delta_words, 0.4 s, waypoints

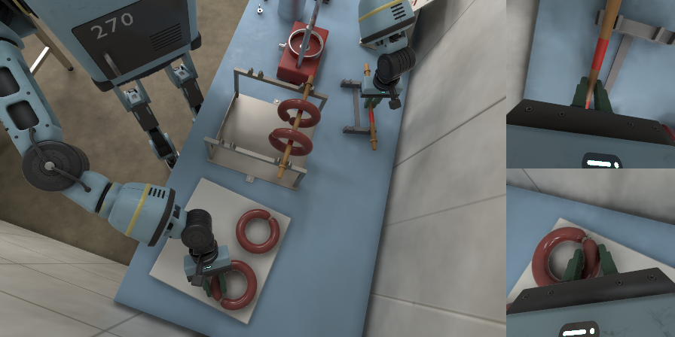R -64 821 -64, 18 71 -68, -97 1 -25, 31. L 428 820 510, 10 99 0, -99 10 5, 14. Base. Camera 851, 4 95 32, 100 -4 0

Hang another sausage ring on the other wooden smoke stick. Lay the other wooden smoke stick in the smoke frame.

R up 2 close 11 L up 4 close 14 B500500500
